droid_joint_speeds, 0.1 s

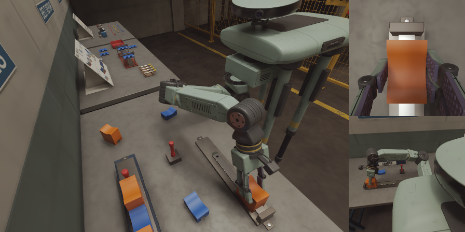R joints 7 109 -69 108 -70 83 16, 488 419 74, -1 35 -94, 100 1 -1, 46. Torso joints 520. Base. Camera 766 583 598, -25 -73 -64, -91 40 -9

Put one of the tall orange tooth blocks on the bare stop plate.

[-0.10, -0.02, -0.03, -0.06, -0.08, -0.03, 0.03, 0.73, 0.003, 0.000, 0.000, 0.00]
